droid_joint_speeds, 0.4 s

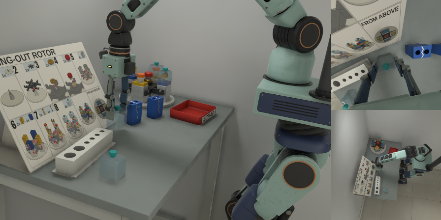R joints -44 48 -29 96 31 44 7, 515 205 80, 0 0 -100, -12 -99 0, 56. Torso joints 398. Base. Camera -4 1139 468, 33 -88 -33, -92 -38 9

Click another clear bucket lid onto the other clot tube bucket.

[0.23, -0.29, -0.19, -0.07, -0.16, 0.35, -0.26, 0.66, 0.001, 0.000, 0.000, 0.000]
